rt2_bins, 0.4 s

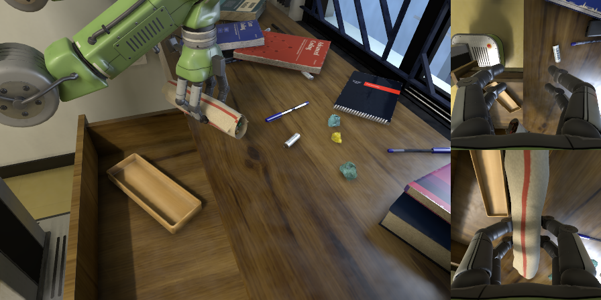R 513 -122 886, 0 0 -100, 84 54 0, 15, tips 18 -15 146, 18 16 146, -18 15 146, -18 -15 146. L 498 163 916, 0 0 -100, 100 0 0, 72, tips 18 44 147, 18 -44 147, -18 -44 147, -18 44 147. Base. Camera 404 -618 1256, 22 69 -69, 95 -30 0

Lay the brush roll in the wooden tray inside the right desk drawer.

0 128 128 128 128 128 128 253 128 128 128 128 128 128 128 128 128 128 128 128 128 128 128 128 128 128 110 128 128 128 128 128 128 128 128 128 128 128 128 114 128 128
